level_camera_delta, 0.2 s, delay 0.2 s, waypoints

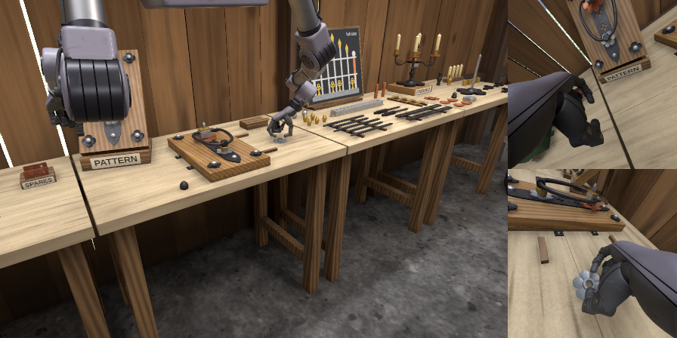R 100 485 1325, -3 97 -25, -98 2 19, 16, tips 15 25 109, 23 68 110, 5 44 74, -11 40 66, -27 37 60. L -493 290 858, 0 100 0, 61 0 -79, 18, tips 16 -23 109, 23 -69 110, 5 -43 74, -11 -40 66, -27 -38 59. Base. Camera 1323, -1 43 90, 100 3 0

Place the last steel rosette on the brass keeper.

R500512500500500500492t500505500i500494500m500500499r500500499l500500498 L500500500501500499501t500500500i501500500m500500500r500500500l500499499 B500500500
